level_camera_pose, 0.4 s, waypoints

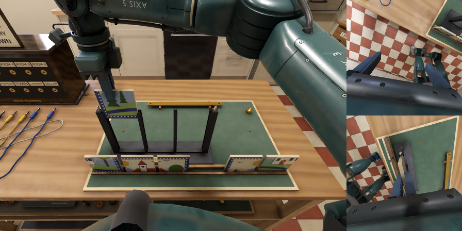R -162 264 346, 0 100 0, 0 0 100, 7. L -420 208 128, 0 100 0, 98 0 19, 110. Base. Head -11 45. Camera 1343, 0 71 71, 100 0 0
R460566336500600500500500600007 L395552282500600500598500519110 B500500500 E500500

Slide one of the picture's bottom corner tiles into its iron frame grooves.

R460596336500600500500500600000 E501500
